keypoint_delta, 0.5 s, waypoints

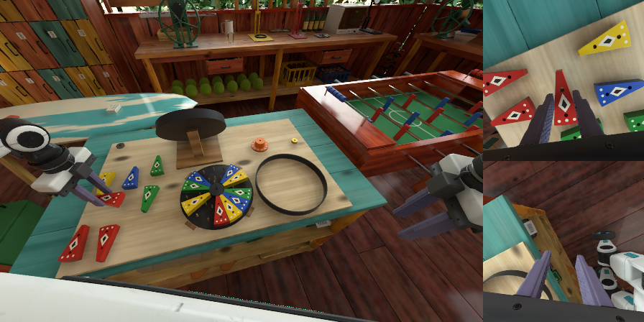R 378 375 138, 0 100 0, -38 0 -93, 45. L -453 473 258, 0 100 0, 1 0 100, 34. Base. Head 7 49. Camera 558, 0 75 66, 100 0 0

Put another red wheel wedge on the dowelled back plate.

R500500500 L670434530499500466503499532 B500500500
